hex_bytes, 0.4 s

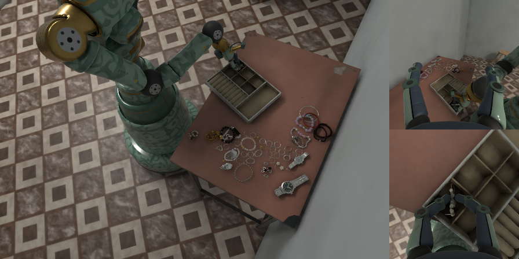R 70 804 582, 48 86 -16, -9 -14 -99, 5, tips 0 -10 96, 0 6 95. L 86 538 657, -12 7 -99, -99 4 12, 83, tips 0 50 96, 0 -49 97. Camera 822, -10 91 39, 99 11 0

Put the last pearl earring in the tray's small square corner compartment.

8128067DE800800800DBD8007F280D80082880F800800800800800800000800800800800800800
